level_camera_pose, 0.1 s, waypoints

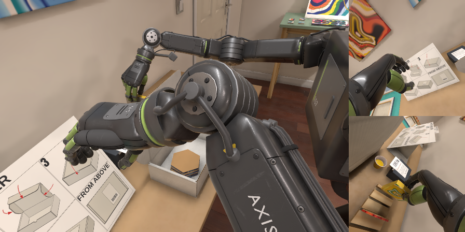R -165 445 728, -18 98 10, -47 1 -88, 11, tips 15 34 124, 23 60 125, 5 60 125, -10 41 57, -22 41 52. L -121 261 255, -36 93 13, 87 38 -31, 40, tips 15 -19 124, 21 -74 125, 4 -75 126, -12 -75 122, -28 -77 109. Base. Camera 614, -3 60 80, 100 5 0
R459611432482598510453501412011t500500500i500500500m500500500r500500500l500500500 L470565314464593513587538469040t500500500i500500500m500500500r500500500l500500500 B500500500

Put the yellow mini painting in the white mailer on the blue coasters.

R464604439482598510452501412000t503522491i498490496m500489495r500499501l501499500 L470565314465593513588538470041 B500501500
